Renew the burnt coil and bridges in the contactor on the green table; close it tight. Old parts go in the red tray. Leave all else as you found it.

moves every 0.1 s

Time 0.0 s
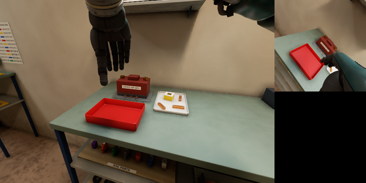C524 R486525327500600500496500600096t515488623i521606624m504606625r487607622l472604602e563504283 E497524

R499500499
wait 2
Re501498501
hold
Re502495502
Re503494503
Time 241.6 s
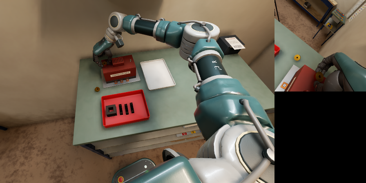C558 R461626370501600499401501487020t515531623i524566626m507565625r490543556l478542551e549567332 E476557

R500500500500541500500
R501500499500536501500e515479499
R501500500501534500500
R501500499501534500500
R501500499500534499500
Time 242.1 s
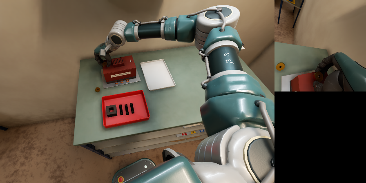C558 R462627370500600499413500549019t516531623i524566626m507564625r490543556l478542551e557556332 E476557

R500500499500534499500e497505501
R500500499500536499500t501505499
R501500499500542500500t501507498
R500500500501548499500
R500501499501554499500t500509498i498492498m500497499e461502505
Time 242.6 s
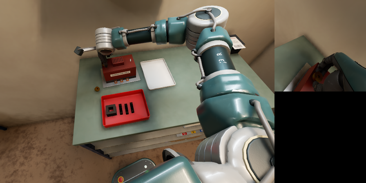C558 R461626370500600499471501596019t517529623i524564625m507562624r490543556l478542551e551557333 E476557

R500501499500558499500
R500500500500559499500
R500500500500559499500
R500500499500543499500e460507495
R501501498500520499500t503511498i500496499
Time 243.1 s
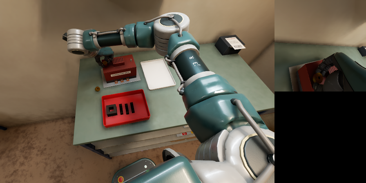C558 R462626371500600500555500583019t514528624i523562625m507562624r490543556l478542551e528561333 E476557

R501501499
hold
Rt503510498
Rt501505499i499498499m500499500
R500501500499498500500t499500500i499500500m500501500
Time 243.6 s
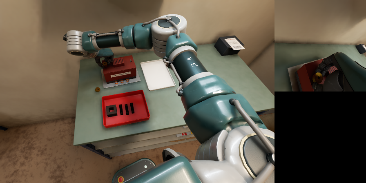C558 R462627371500600500559500581020t515527624i523563625m507561624r490543556l478542551e526562333 E476557

R500501500499482500500t500499500i500501500
R500500500500459500500t500499500i500502500m500503500
R501499499500445500500t500498500i500503500m500503500e548490504
R501498498500440501500t500497499i500505500m500504500
R500498497499441501500t499494499i500509500m500508501r500498503l500498504e548493497
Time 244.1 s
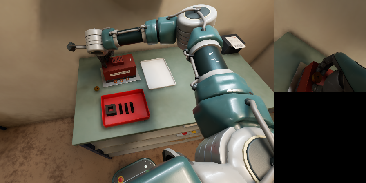C558 R462625371501600499482501598028t515523624i523567625m507566624r490543556l478542551e544557334 E476557

R498497497500443501500t500496500m500508501r500497504l500499503
R497498497500449501500r500499504l501498506e527490497
R498499498500457501500r500499503l500499503
R499496500500464502500t500501500l500500503
R499497499500466502500r500500502l500500502
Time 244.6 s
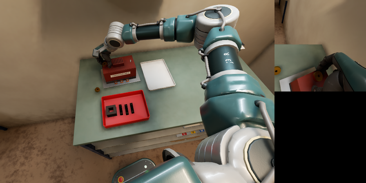C558 R462627370501600499416501555038t515520624i523573625m507573625r490540561l478540557e556556332 E476557

R499498499500467502500r500500502
R498498499500467501500r500500502
R499499498501467501500r500500502l500500501e494529500
R498498498501464501500r500500502e487539499
R500499498500458500500r500500502e474543498
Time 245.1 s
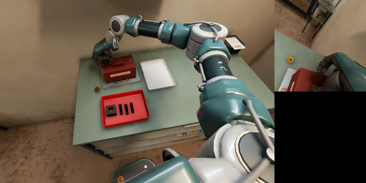C558 R461625370500600500400500503038t515520624i523573625m507573625r490541564l478540558e554567331 E476557

R500499498500452500500r500500502l501500501e457531500
R499501498500448500500l501499501
R499499498501447501500
R499497497501462501500
R500498497501483500500
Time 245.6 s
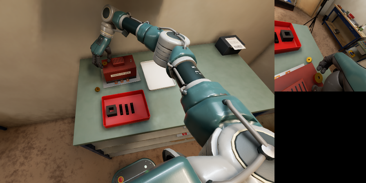C558 R462625370499600499434499425037t515521624i523573625m507573625r490540566l479539560e530573331 E476557

R502498499501496499500
hold
hold
hold
hold
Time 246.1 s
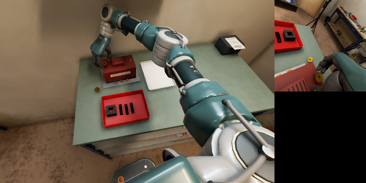C558 R462625370500600499434499424037t515521624i523573625m507573625r490540566l479539560e528573331 E476557

hold
R499500498
hold
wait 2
Rt500503500i501497500m500497500
R499499497t500509500i501491500m500491500
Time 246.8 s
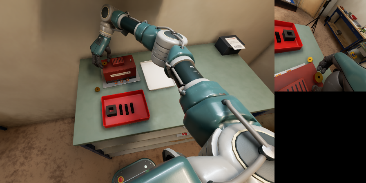C558 R461625370500600500434500425037t515521624i523573625m507572625r490540566l479539560e528573331 E476557

Rt500511500i500489500m500489500
R499500497t500502500i500497500m500499500
Rt500504499i499499500m499500500r500500499l500500499
R500500497501503500500t501508498i499498499m499498499r500500497l500500497
R500499498501521500500t501511497m499496498l501500497
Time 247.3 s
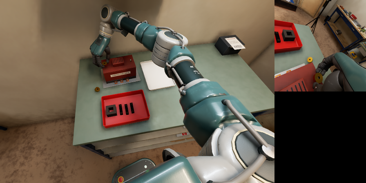C558 R461626370500600500433500426022t515528624i523565625m506565625r490540565l479539559e529573331 E476557

R500499498500540500500i500497499r500500497e549506502
R500499498499548500500t501511497i500496499m500496499r500500497l501501497
R499499498500549500500
R499499498500548500500t502508498i499495499m500494499r500500497
R499499498500544501500i499496499r500500497l500500498
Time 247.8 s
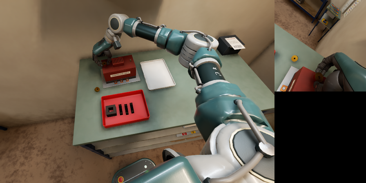C558 R461626370501600500400501497020t514530624i524564625m506565625r490540561l479540554e553574330 E476557

R499499499500541501500l500500498
R499499499500540500500m500495498r500501497l500500498
R499499499500541500500t501507498m500496498l500501498
R499500499500541500500r499501498
R500500499500543500500t501509498r499501499
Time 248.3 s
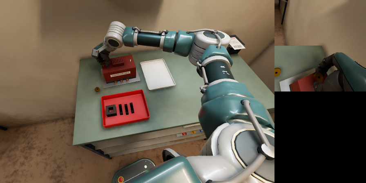C558 R461626370500600500424500565020t515529624i523564625m506564624r490541557l479541551e558571330 E476557

R500500499499548499500t501510498l500501499
R500500499500553499500t501508498m500496499r500502499
R499500499500557500500t501507499
R500500499500559500500t501508498e451509501
R500500499500560499500t501510498m500495499
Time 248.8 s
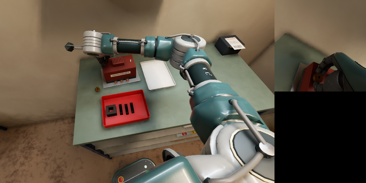C558 R461626370499600500511500599020t515529624i523564625m506564625r490543556l478542550e541576331 E476557

R500500498500555499500e447504496
R500500498500534499500i500496499
R501500498
Rt502506498i500497499m500496498
hold
